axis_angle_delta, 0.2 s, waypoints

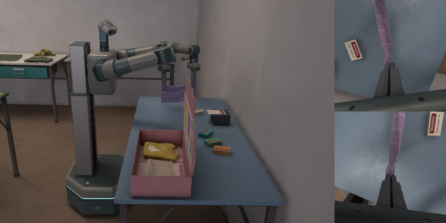R 483 -44 174, 3 -7 -100, 34 -94 8, 3. L 707 42 173, 2 -7 -100, -35 93 -7, 3. Base. Camera 405 -2135 752, 5 94 -34, 100 -4 3

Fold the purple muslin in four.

right position: -2.0 0.6 -0.4; rotation: -0.18 -0.05 -0.98 8.6; gripper: 0.3
left position: -1.0 -2.7 -0.4; rotation: -0.19 -0.05 -0.98 8.2; gripper: 0.3
base: 0.0 0.0 0.0
